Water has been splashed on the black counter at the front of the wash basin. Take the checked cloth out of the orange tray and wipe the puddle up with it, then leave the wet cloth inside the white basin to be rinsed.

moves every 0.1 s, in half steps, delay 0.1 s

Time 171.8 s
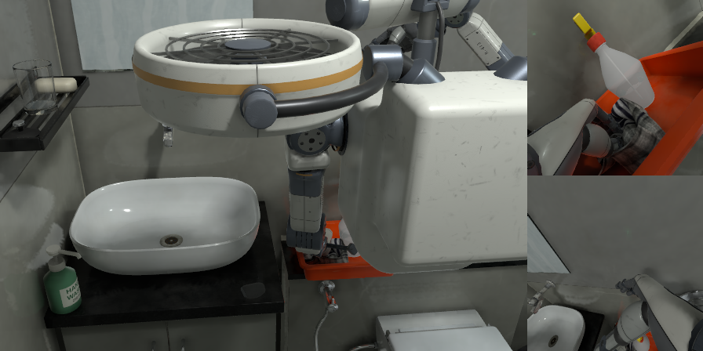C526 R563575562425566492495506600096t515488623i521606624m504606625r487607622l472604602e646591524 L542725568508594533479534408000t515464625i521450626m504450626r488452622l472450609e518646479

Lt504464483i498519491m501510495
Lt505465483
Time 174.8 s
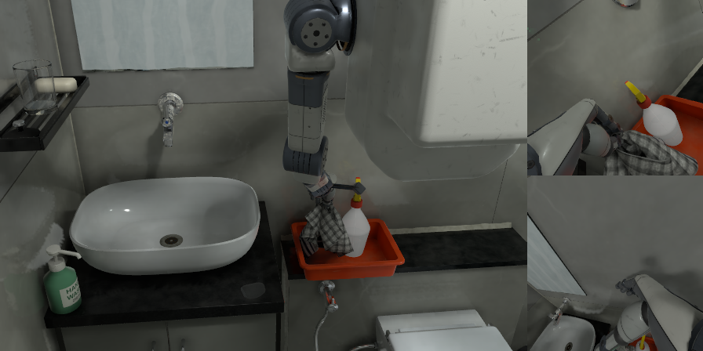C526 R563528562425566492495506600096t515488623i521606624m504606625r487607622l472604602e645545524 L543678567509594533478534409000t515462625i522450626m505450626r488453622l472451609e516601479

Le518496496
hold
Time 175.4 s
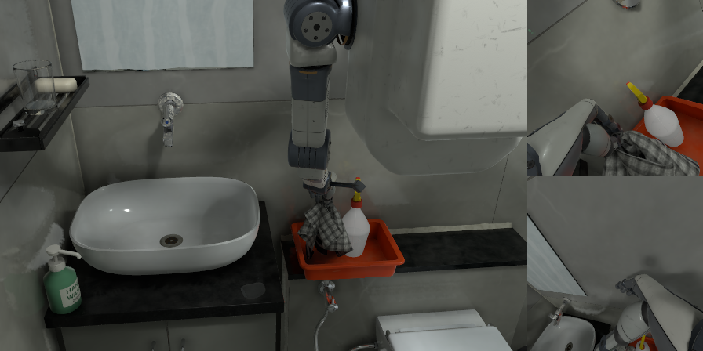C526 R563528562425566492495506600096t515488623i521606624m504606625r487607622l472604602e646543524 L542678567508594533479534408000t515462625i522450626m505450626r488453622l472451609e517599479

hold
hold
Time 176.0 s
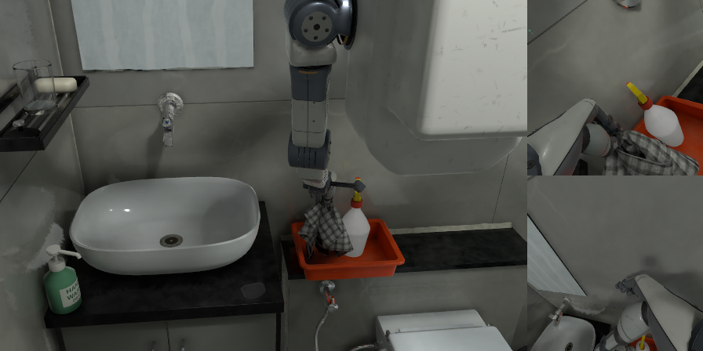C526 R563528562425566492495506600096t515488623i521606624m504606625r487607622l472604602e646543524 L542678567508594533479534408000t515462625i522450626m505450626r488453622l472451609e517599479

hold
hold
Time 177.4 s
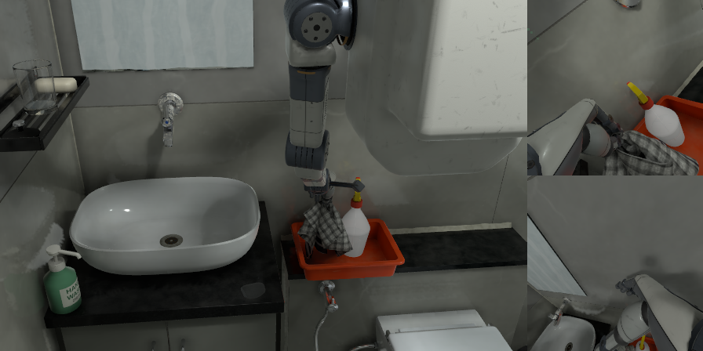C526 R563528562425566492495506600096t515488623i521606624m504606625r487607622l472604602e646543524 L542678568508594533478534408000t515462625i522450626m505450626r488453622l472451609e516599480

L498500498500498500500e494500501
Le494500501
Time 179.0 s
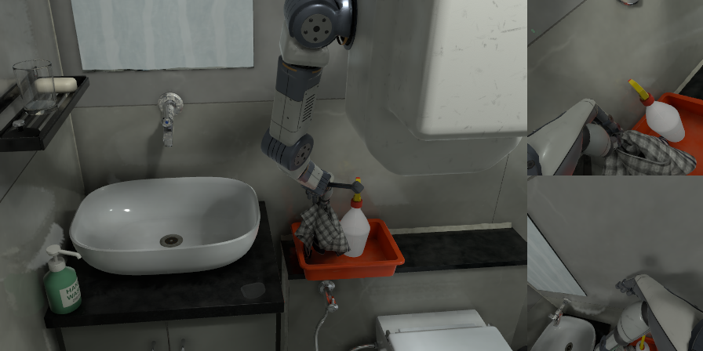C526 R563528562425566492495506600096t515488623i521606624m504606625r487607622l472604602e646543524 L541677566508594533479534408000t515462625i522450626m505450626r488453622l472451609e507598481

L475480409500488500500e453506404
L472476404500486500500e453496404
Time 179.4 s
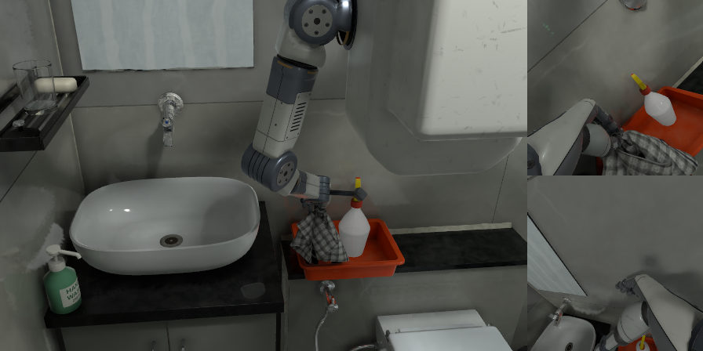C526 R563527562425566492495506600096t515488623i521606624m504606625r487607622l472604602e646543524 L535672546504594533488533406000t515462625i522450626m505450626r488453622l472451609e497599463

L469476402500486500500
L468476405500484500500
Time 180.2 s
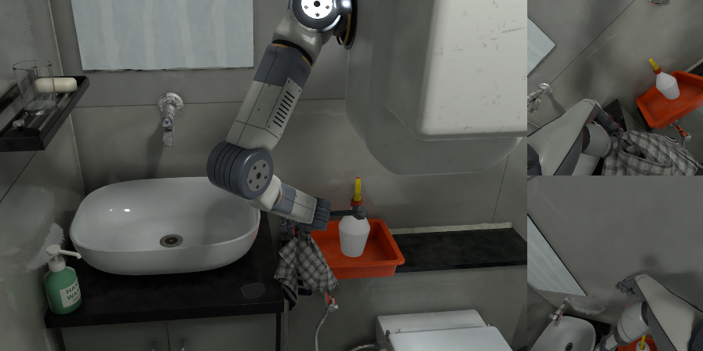C526 R563528562425566492495506600096t515488623i521606624m504606625r487607622l472604602e646543524 L518664504496594533513533406000t515462625i522450626m505450626r488453622l472451609e485585429

L422498439500470502500
L414508449502468502500
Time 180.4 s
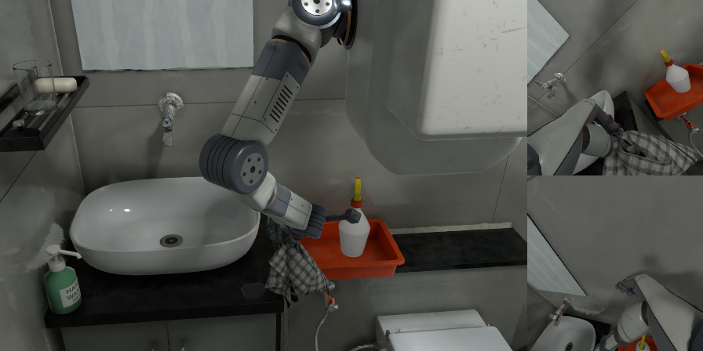C526 R563528562425566492495506600096t515488623i521606624m504606625r487607622l472604602e646543524 L510663497493595532523533408000t515462625i522450626m505450626r488453622l472451609e483580425

L415528463502470502500
L426556479500476502500
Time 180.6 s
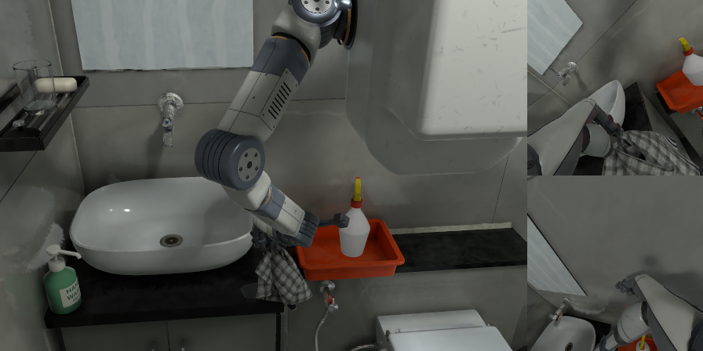C526 R563528562425566492495506600096t515488623i521606624m504606625r487607622l472604602e646543524 L500665492489594531534533412000t514461625i522450626m505450626r488453622l472451609e482577422

L445572493500484502500
L465578499
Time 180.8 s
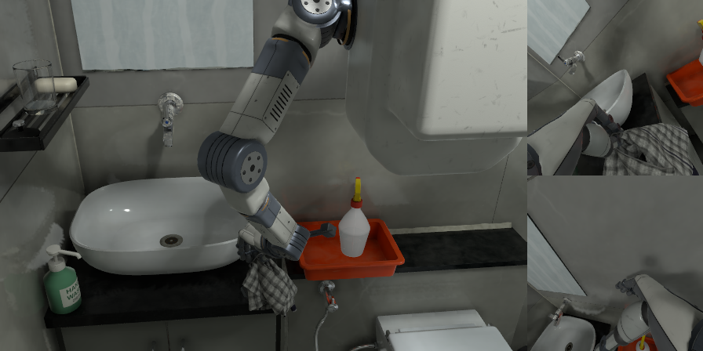C526 R563528562425566492495506600096t515488623i521606624m504606625r487607622l472604602e646543524 L492672490486594531540534415000t514461625i522450626m505450626r488453622l472451609e482579423

L482568504500498500500
L489552504
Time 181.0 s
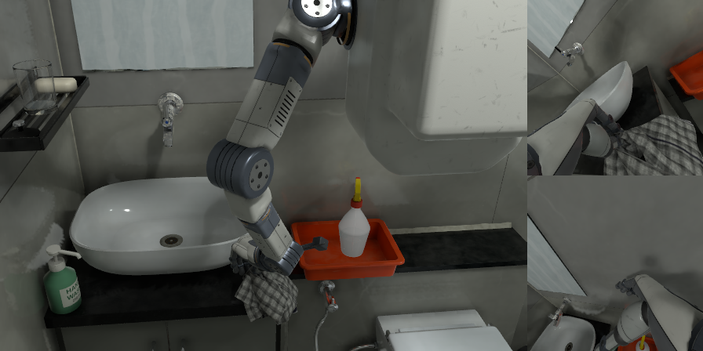C526 R563528562425566492495506600096t515488623i521606624m504606625r487607622l472604602e646543524 L490678490485594531542534416000t514461625i522450626m505450626r488453622l472451609e485583427

L493534504500500500500
L494522501
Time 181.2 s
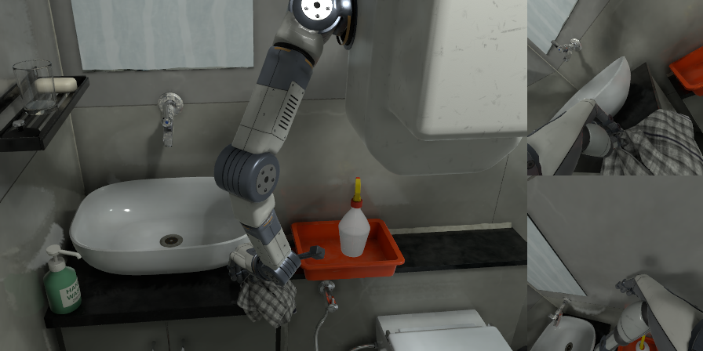C526 R563528562425566492495506600096t515488623i521606624m504606625r487607622l472604602e646543524 L488685491485594531542534416000t514461625i522450626m505450626r488453622l472451609e488587431

L498512500
hold
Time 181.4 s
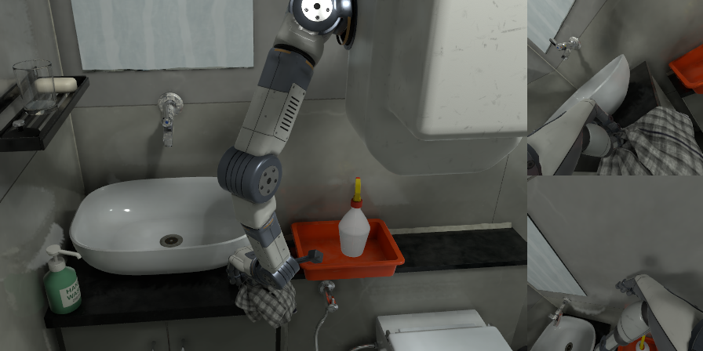C526 R563528562425566492495506600096t515488623i521606624m504606625r487607622l472604602e646543524 L488687491485594531542534416000t514461625i522450626m505450626r488453622l472451609e489589433

hold
hold
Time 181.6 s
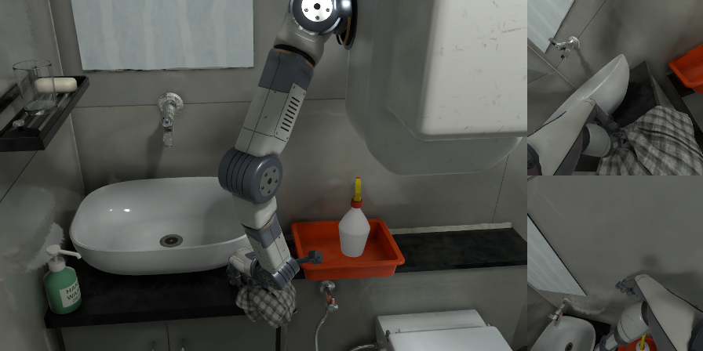C526 R563528562425566492495506600096t515488623i521606624m504606625r487607622l472604602e646543524 L488687491485594531542534416000t514461625i522450626m505450626r488453622l472451609e489589433

hold
L498500498
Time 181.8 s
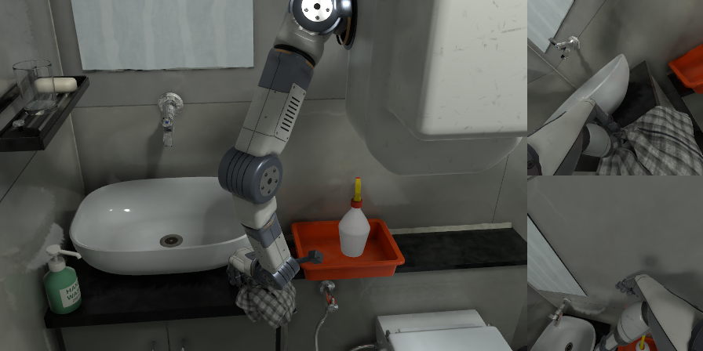C526 R563528562425566492495506600096t515488623i521606624m504606625r487607622l472604602e646543524 L488687491485594531542534416000t514461625i522450626m505450626r488453622l472451609e489589433

L493502497
L489504496
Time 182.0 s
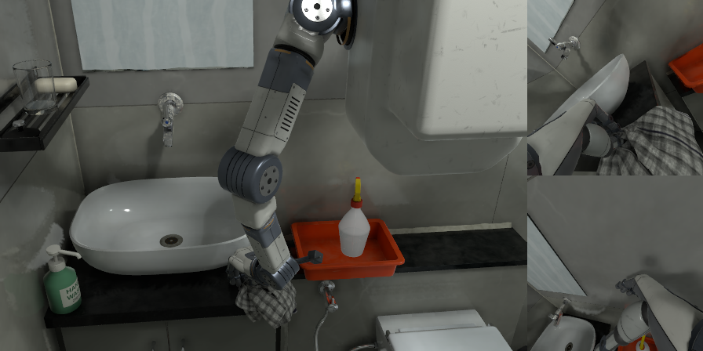C526 R563528562425566492495506600096t515488623i521606624m504606625r487607622l472604602e646543524 L487687491485594531542534416000t514461625i522450626m505450626r488453622l472451609e489589433

L495504497
L508504500
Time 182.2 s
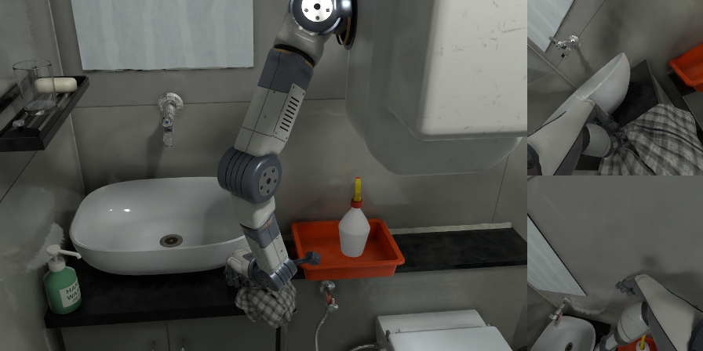C526 R563528562425566492495506600096t515488623i521606624m504606625r487607622l472604602e646543524 L486688490485594531542534416000t514461625i522450626m505450626r488453622l472451609e489589434

L528506508
L542506514
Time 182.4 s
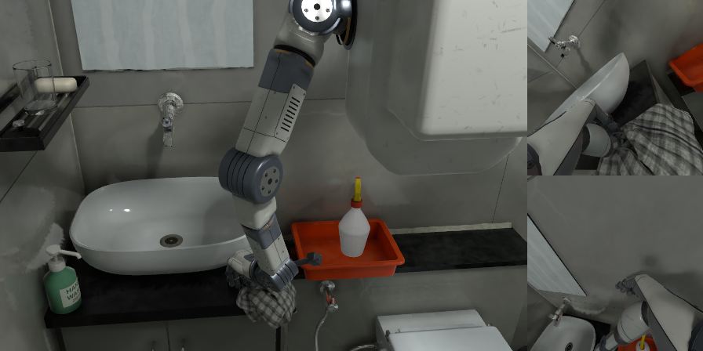C526 R563528562425566492495506600096t515488623i521606624m504606625r487607622l472604602e646543524 L488688490485594531542534416000t514461625i522450626m505450626r488453622l472451609e489589434

L546506507
L538504494
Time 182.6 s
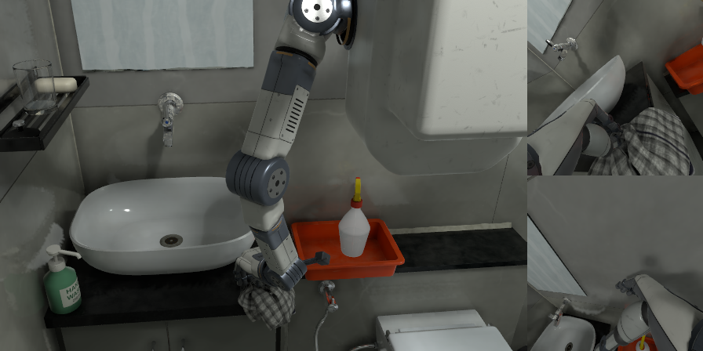C526 R563528562425566492495506600096t515488623i521606624m504606625r487607622l472604602e646543524 L493689492485594531542534416000t514461625i522450626m505450626r488453622l472451609e492591434

L508504480
L476504472
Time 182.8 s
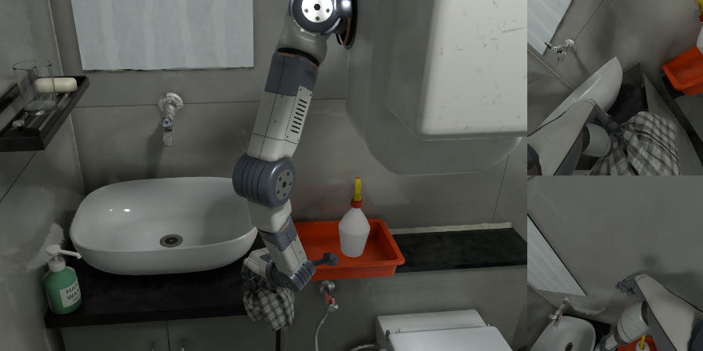C526 R563528562425566492495506600096t515488623i521606624m504606625r487607622l472604602e646543524 L496689491485594531542534416000t514461625i522450626m505450626r488453622l472451609e494592434

L454504477
L448506486
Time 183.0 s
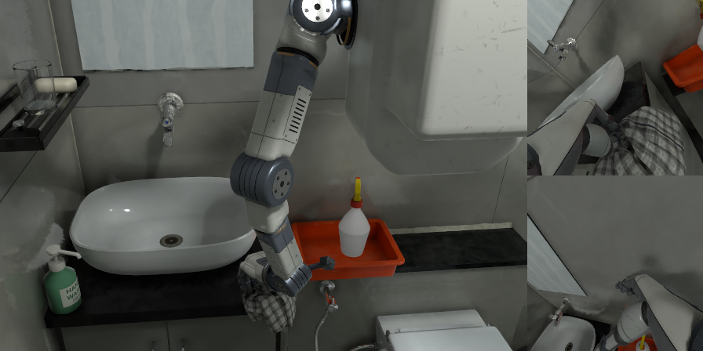C526 R563528562425566492495506600096t515488623i521606624m504606625r487607622l472604602e646543524 L492690488485594531542534416000t514461625i522450626m505450626r488453622l472451609e494591434

L444504497
L450504504
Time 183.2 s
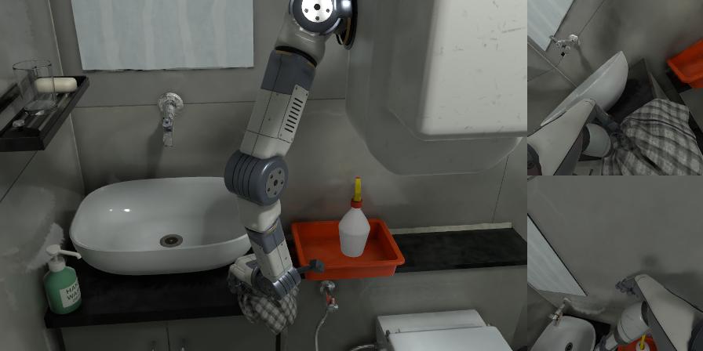C526 R563528562425566492495506600096t515488623i521606624m504606625r487607622l472604602e646543524 L487690487485594531542534416000t514461625i522450626m505450626r488453622l472451609e491590434

L469504509
L494502511
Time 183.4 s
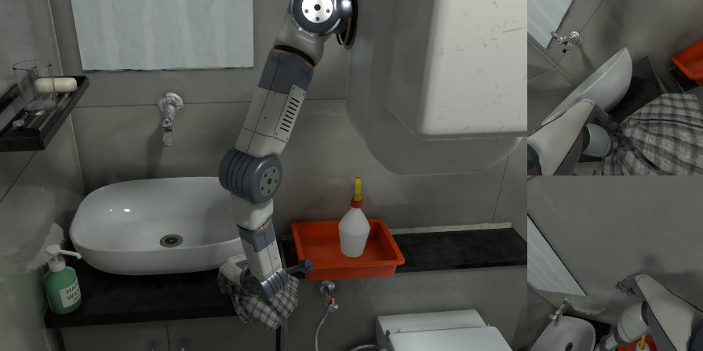C526 R563528562425566492495506600096t515488623i521606624m504606625r487607622l472604602e646543524 L482690487485594531542534416000t514461625i522450626m505450626r488453622l472451609e489590435

L521502514
L543504518
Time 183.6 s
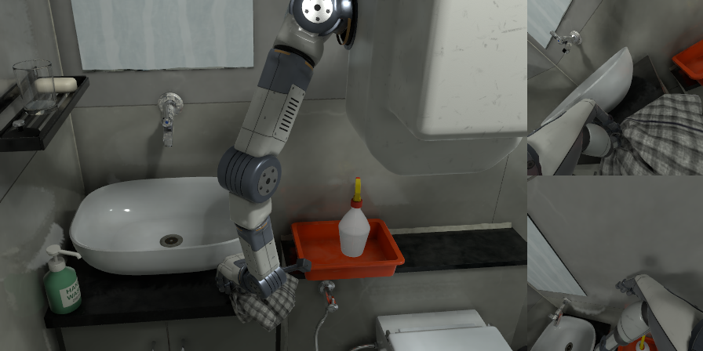C526 R563528562425566492495506600096t515488623i521606624m504606625r487607622l472604602e646543524 L482690488485594530542534416000t514461625i522450626m505450626r488453622l472451609e488590436

L553504519
L555502519
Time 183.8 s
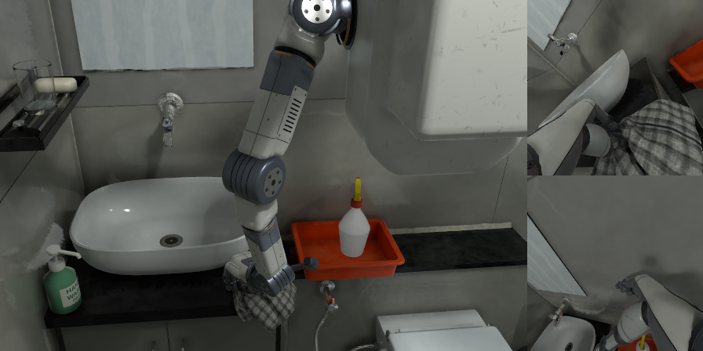C526 R563528562425566492495506600096t515488623i521606624m504606625r487607622l472604602e646543524 L485691490485594530542534416000t514461625i522450626m505450626r488453622l472451609e490591436

L555502509
L546504494
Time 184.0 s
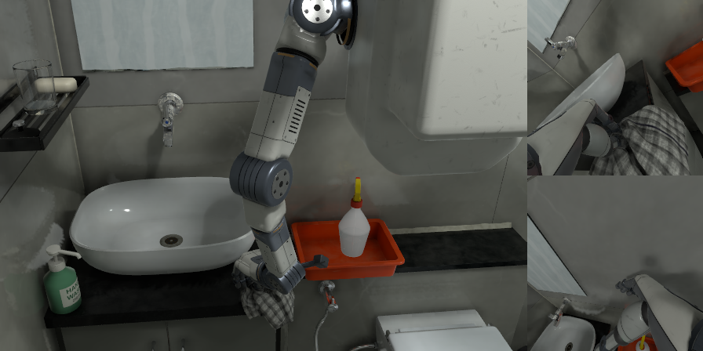C526 R563528562425566492495506600096t515488623i521606624m504606625r487607622l472604602e646543524 L492690492485594531542534416000t514461625i522450626m505450626r488453622l472451609e493592435

L514504481
L482502473
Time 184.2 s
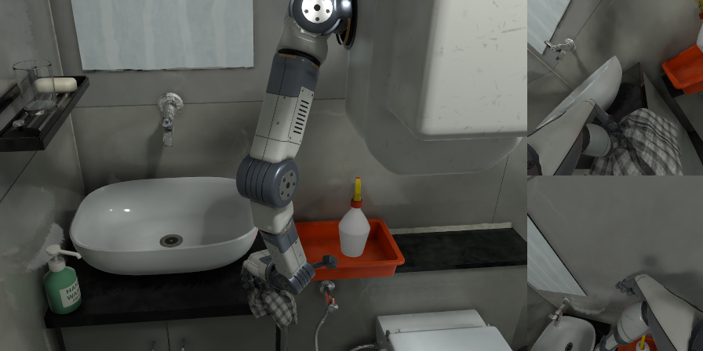C526 R563528562425566492495506600096t515488623i521606624m504606625r487607622l472604602e646543524 L496691491484594531542534416000t514461624i522450626m505450626r488453622l472451609e496592435

L458502476
L448504484
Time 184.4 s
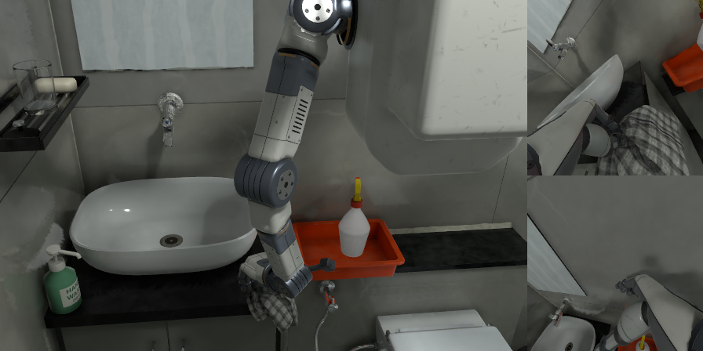C526 R563528562425566492495506600096t515488623i521606624m504606625r487607622l472604602e646543524 L493691488485594531542534416000t514461624i522450626m505450626r488453622l472451609e495592434

L444504495
L445504501
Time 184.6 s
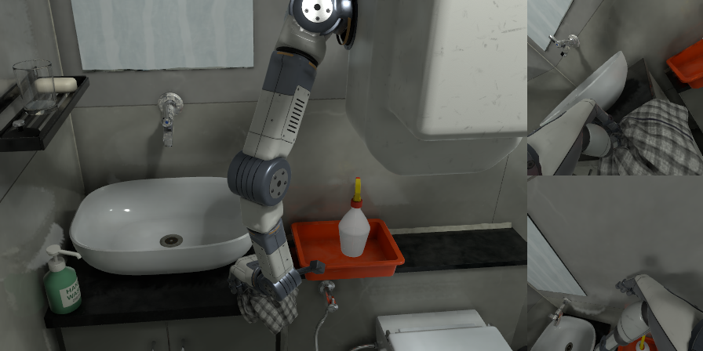C526 R563527562425566492495506600096t515488623i521606624m504606625r487607622l472604602e646543524 L487691487485594531542534416000t514461624i522450626m505450626r488453622l472451609e492591434

L454504506
L468504505
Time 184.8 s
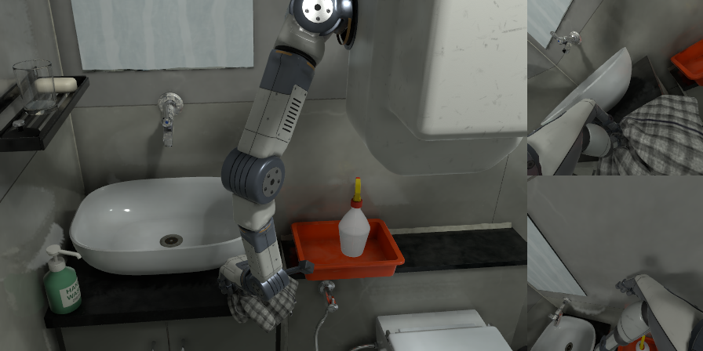C526 R563528562425566492495506600096t515488623i521606624m504606625r487607622l472604602e646543524 L482691487485594531542534416000t514461624i522450626m505450626r488453622l472451609e490590435

L482504504
L492504502
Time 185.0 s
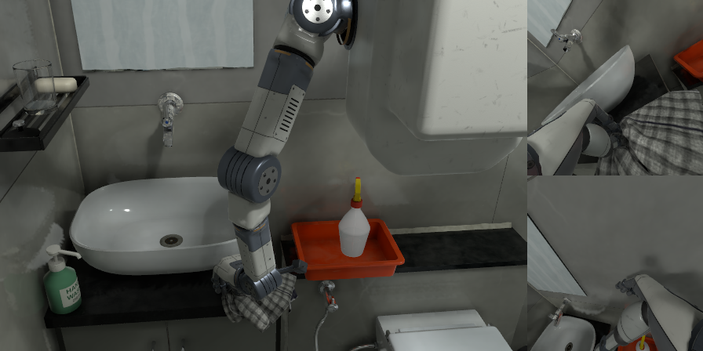C526 R563528562425566492495506600096t515488623i521606624m504606625r487607622l472604602e646543524 L479691488485594531542534416000t514461624i522450626m505450626r488453622l472451609e488590436

hold
hold
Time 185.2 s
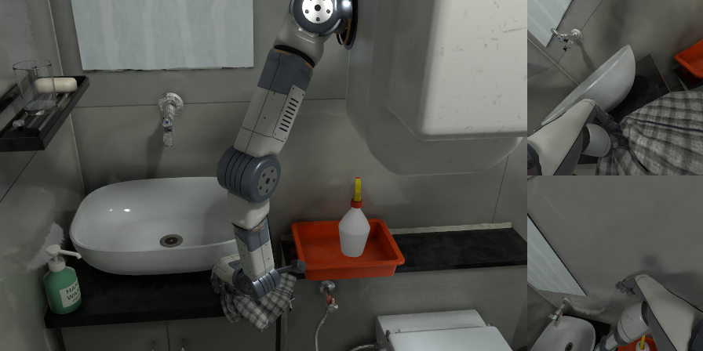C526 R563528562425566492495506600096t515488623i521606624m504606625r487607622l472604602e646543524 L479691488485594531542534416000t514461624i522450626m505450626r488453622l472451609e488590436

hold
hold
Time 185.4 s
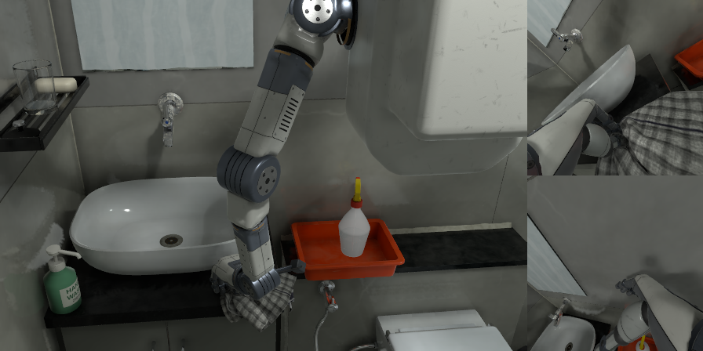C526 R563528562425566492495506600096t515488623i521606624m504606625r487607622l472604602e646543524 L478691488485594531542534416000t514461624i522450626m505450626r488453622l472451609e488590436

hold
L500486498
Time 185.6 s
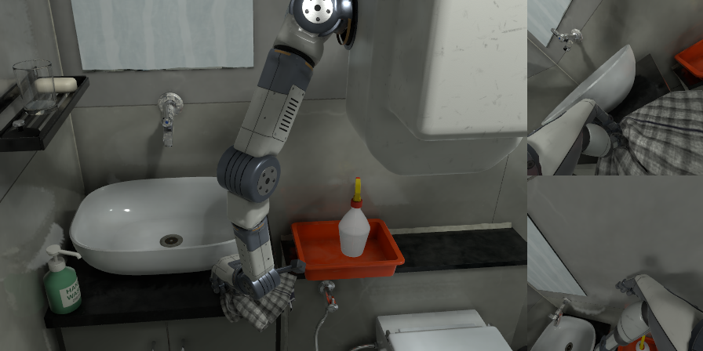C526 R563528562425566492495506600096t515488623i521606624m504606625r487607622l472604602e646543524 L478691488485594531542534416000t514461624i522450626m505450626r488453622l472451609e488590436

L501470494500498500500
L500442490500496500500
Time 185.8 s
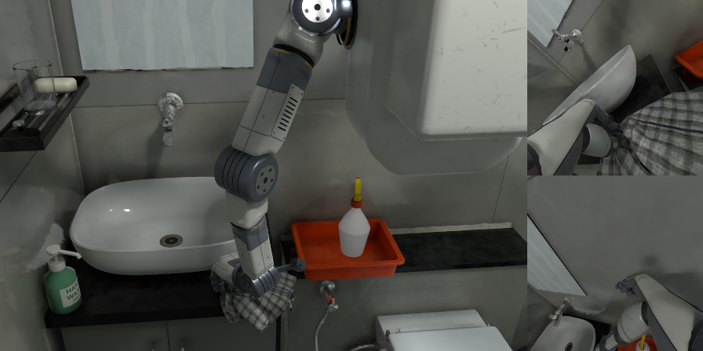C526 R563528562425566492495506600096t515488623i521606624m504606625r487607622l472604602e646543524 L478689487485594530542534416000t514461624i522450626m505450626r488453622l472451609e487589435

L501416487500496502500
L501400485500496500500
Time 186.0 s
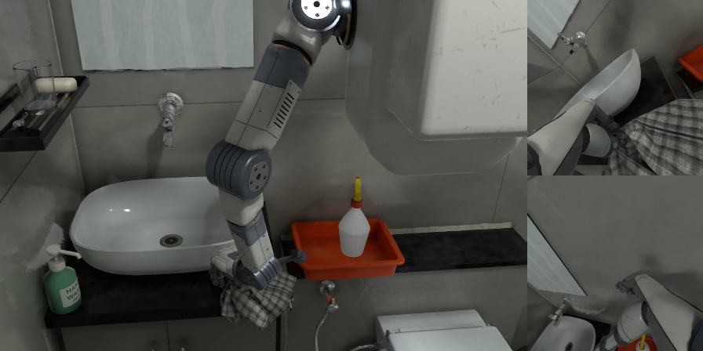C526 R563528562425566492495506600096t515488623i521606624m504606625r487607622l472604602e646543524 L478681486484594530544534417000t514461624i522450626m505450626r488453622l472451609e485585430

L499396486500496500500e459422451
L495394495500494502500e458422464
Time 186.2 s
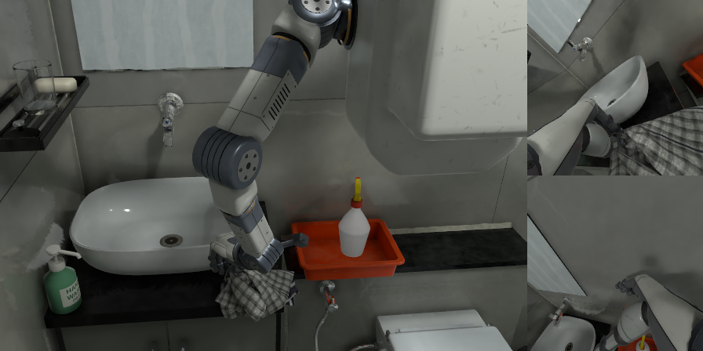C526 R563527562425566492495506600096t515488623i521606624m504606625r487607622l472604602e646543524 L478673485484594530545534417000t514461624i522450626m505450626r488453622l472451609e481577423

L489396504502494502500
L481398518502494500500
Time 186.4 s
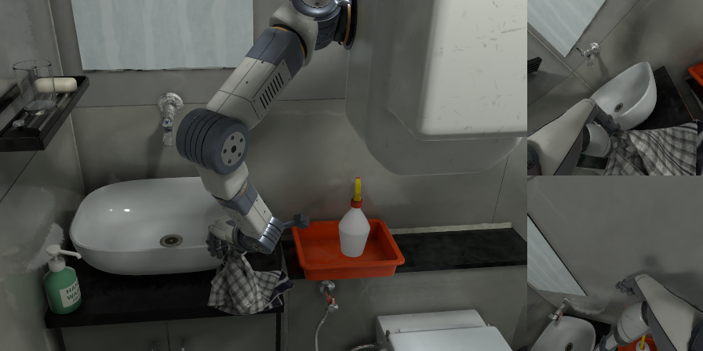C526 R563528562425566492495506600096t515488623i521606624m504606625r487607622l472604602e646543524 L477659484483594529546534418000t514461624i522450626m505450626r488453622l472451609e476568419

L474404532502494500500e441432521
L468414550502492502500e414442569
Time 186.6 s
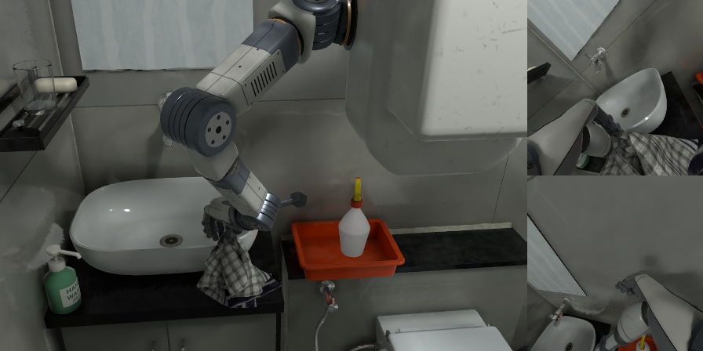C526 R563527562425566492495506600096t515488623i521606624m504606625r487607622l472604602e646543524 L475648486483594529548534419000t514461624i522450626m505450626r488453622l472451609e471560417

L462424561500492502500e401442613
L456436571500494502500e416444626
